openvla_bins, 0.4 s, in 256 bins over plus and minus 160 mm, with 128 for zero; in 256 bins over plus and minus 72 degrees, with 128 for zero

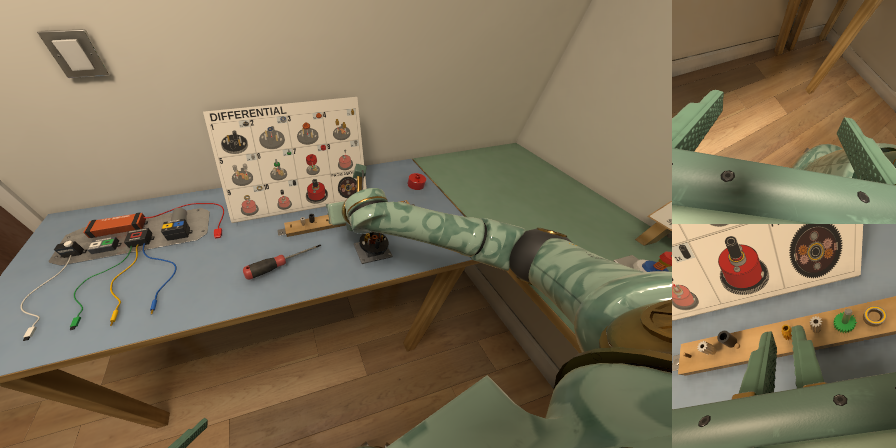R 18 -38 673, -21 -8 98, 97 -18 19, 17. L -212 414 472, 45 -15 88, 88 27 -40, 110. Base. Camera 1325, 0 -71 -71

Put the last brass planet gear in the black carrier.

125 128 144 128 128 128 39 128 128 128 128 128 128 255 128 128 128
